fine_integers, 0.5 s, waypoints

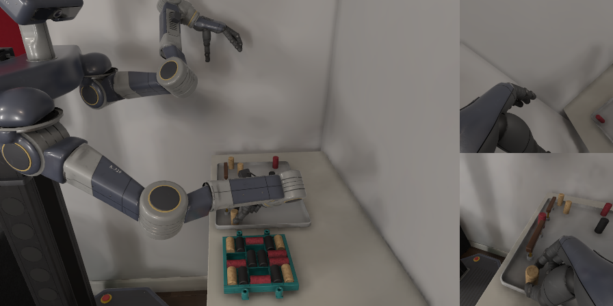R 504 -87 894, -53 0 -85, 0 100 0, 8, tips 15 30 124, 16 62 126, 6 43 70, -10 40 62, -21 40 56. L 489 304 1288, 31 8 -95, -95 12 -30, 96, tips 15 12 123, 21 -106 124, 4 -106 125, -13 -107 122, -28 -104 102. Base. Camera 464 -827 1471, 3 89 -45, 100 -5 -2
50360,-8726,89436,22,-25847,-64,783,1544,3001,12424,1594,6231,12557,630,4336,7003,-954,4025,6160,-2070,3959,5558,48948,30399,128758,-18938,21183,-2105,9600,1509,1202,12308,2108,-10567,12423,401,-10621,12529,-1251,-10689,12155,-2812,-10438,10221,0,0,0

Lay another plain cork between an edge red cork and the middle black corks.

50588,-9291,92190,22,-26583,-33,0,1620,3759,12244,1685,5454,12350,634,4340,6562,-954,4074,5865,-2070,3980,5317,48967,30425,128747,-18938,21182,-2108,9600,1509,1202,12308,2108,-10567,12423,401,-10621,12529,-1251,-10689,12155,-2812,-10438,10221,-16,9,5
